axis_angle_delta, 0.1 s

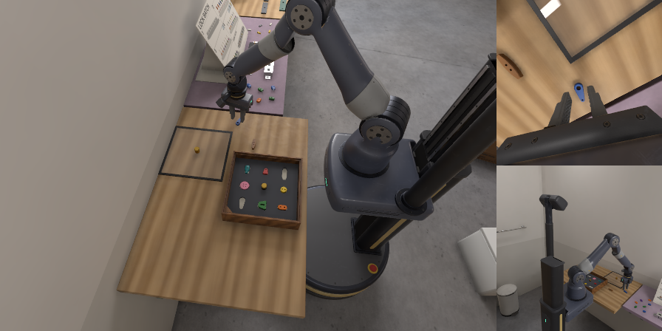R 510 -195 37, 0 0 -100, 96 -30 0, 31. Base. Camera 382 596 871, 6 -56 -83, -99 -12 1

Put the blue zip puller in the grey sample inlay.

position: 0.0 0.1 -0.8
base: 0.0 0.0 0.0
